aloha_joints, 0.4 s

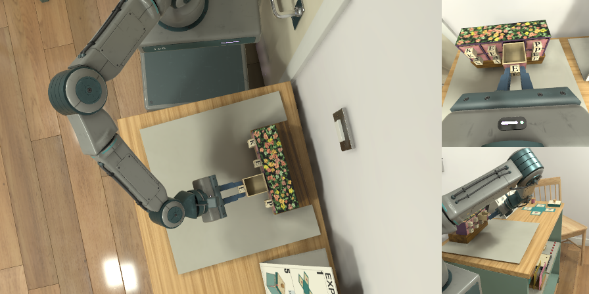R joints 41 64 54 91 7 55 72, 586 116 909, -15 80 -58, 98 19 0, 20. Torso joints 515. Camera 559 80 2214, -7 0 -100, 9 100 -1
[0.708, 1.126, 0.950, 1.596, 0.119, 0.953, 1.264, 0.18, 0.515]

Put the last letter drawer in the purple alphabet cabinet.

[0.702, 1.129, 0.966, 1.609, 0.110, 0.930, 1.283, 0.17, 0.514]
